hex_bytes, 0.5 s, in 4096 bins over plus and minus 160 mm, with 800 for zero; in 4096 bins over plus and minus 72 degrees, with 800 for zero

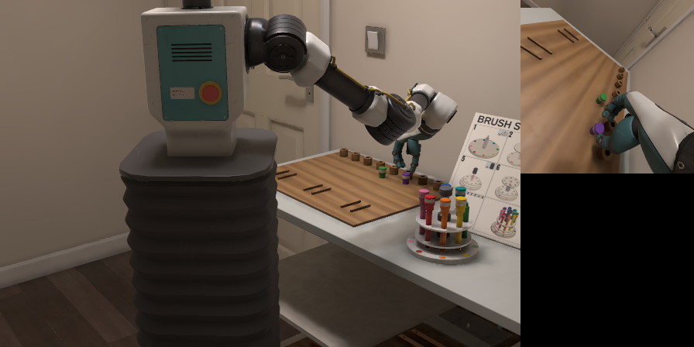R 415 628 1884, -2 100 3, -50 -4 86, 33, tips 15 23 125, 24 70 125, 7 71 125, -10 40 66, -21 39 59. Base. Camera 691, -1 32 95, 100 3 0

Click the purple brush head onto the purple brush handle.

8087F590480E7FE800A83800800800800800800800800800800800800800800800800800800
